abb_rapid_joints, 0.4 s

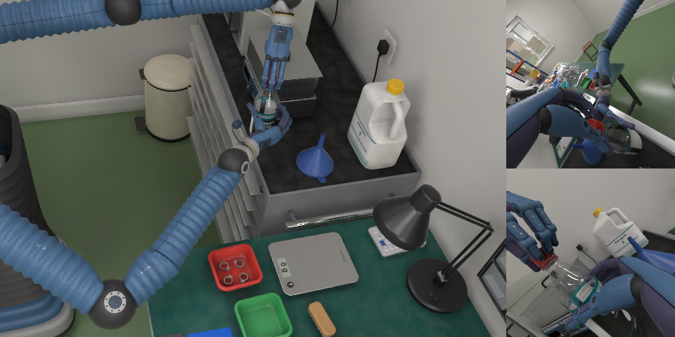R joints 67 40 -57 93 -132 12 -73, 923 -74 959, 23 97 0, 97 -23 0, 71, tips 14 -4 145, 23 82 143, 5 83 142, -11 84 138. L joints 104 2 -63 36 108 -100 -69, 919 -67 1071, 0 0 -100, 36 93 0, 56, tips 15 -6 144, 23 -76 143, 6 -78 142, -11 -77 138. Torso joints 236. Camera 411 -1234 2100, 27 61 -74, 95 -28 12
T_ROB_R: MoveAbsJ [66.8,39.8,-56.7,93.2,-131.6,12.4,-72.8], vmax, fine, tool0;
T_ROB_R: g_MoveTo 71.3;
T_ROB_R: Set_thumb [14.3,-3.9,144.9];
T_ROB_R: Set_index [23.2,82.0,142.9];
T_ROB_R: Set_middle [5.5,82.8,142.4];
T_ROB_R: Set_ring [-10.7,84.2,137.9];
T_ROB_L: MoveAbsJ [104.2,2.1,-63.3,36.3,107.8,-99.6,-69.0], vmax, fine, tool0;
T_ROB_L: g_MoveTo 56.0;
T_ROB_L: Set_thumb [14.6,-6.2,143.7];
T_ROB_L: Set_index [23.2,-76.0,142.6];
T_ROB_L: Set_middle [5.9,-78.4,142.2];
T_ROB_L: Set_ring [-10.7,-76.9,137.7];
Set_torso [235.7];

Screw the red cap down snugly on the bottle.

T_ROB_R: g_MoveTo 68.1;
T_ROB_R: Set_thumb [14.3,-4.8,146.0];
T_ROB_R: Set_index [24.0,82.2,142.9];
T_ROB_R: Set_middle [5.5,83.9,142.5];
T_ROB_R: Set_ring [-10.5,85.2,137.9];
T_ROB_L: MoveAbsJ [105.2,1.1,-63.0,34.4,107.6,-100.3,-69.4], vmax, fine, tool0;
T_ROB_L: g_MoveTo 55.0;
T_ROB_L: Set_thumb [14.8,-6.3,143.7];
T_ROB_L: Set_index [23.2,-75.9,142.6];
T_ROB_L: Set_middle [5.9,-76.3,142.2];
T_ROB_L: Set_ring [-10.7,-76.8,137.7];
